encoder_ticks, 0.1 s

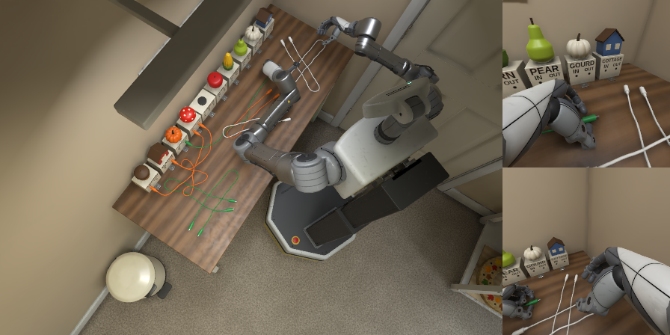R joints 14 47 -16 129 33 -73 76, 598 -272 174, 19 51 -84, 94 -34 0, 40, tips 14 23 134, 25 79 135, 6 79 135, -11 80 131. L joints 39 16 -66 89 -2 -65 115, 652 -84 4, 19 -51 -84, -93 -36 0, 11, tips 17 -32 121, 18 -70 123, 7 -47 80, -11 -44 71. Torso joints 766. Base. Camera -37 611 1513, 21 -20 -96, -55 -84 6
2212,2587,1862,3519,2428,1214,2918,40,14,23,134,25,79,135,6,79,135,-11,80,131,2494,2230,1296,3062,2028,1309,3352,11,17,-32,121,18,-70,123,7,-47,80,-11,-44,71,766,0,0,2048

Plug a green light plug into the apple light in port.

2213,2587,1862,3517,2429,1214,2917,39,14,23,134,25,79,135,6,79,135,-11,80,131,2493,2229,1295,3056,2028,1313,3352,12,16,-31,122,17,-70,124,7,-47,80,-11,-44,71,766,0,0,2048
